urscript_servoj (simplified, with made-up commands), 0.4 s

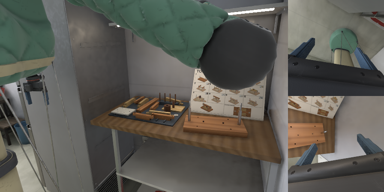R joints -35 54 42 126 30 -89 -5, 479 -763 1207, 35 -55 -76, 5 -80 60, 110. L joints 24 61 -70 139 41 -86 74, 366 228 965, 0 0 -100, 0 -100 0, 110. Torso joints 946. Base. Camera -425 -631 1265, 92 27 -28, 26 -96 -5
right: servoj([-0.6148, 0.9398, 0.7327, 2.2022, 0.5187, -1.5455, -0.0955])
right: rq_move(0)
left: servoj([0.4264, 1.0688, -1.2232, 2.4290, 0.7221, -1.5026, 1.2918])
left: rq_move(0)
set_torso([0.946])
set_base([0.000, 0.000, 0.0000])

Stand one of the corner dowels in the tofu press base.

right: servoj([-0.6733, 0.9681, 0.7603, 2.1969, 0.6145, -1.5145, 0.0539])
left: servoj([0.4254, 1.0683, -1.2241, 2.4274, 0.7206, -1.5012, 1.2912])
set_torso([0.947])
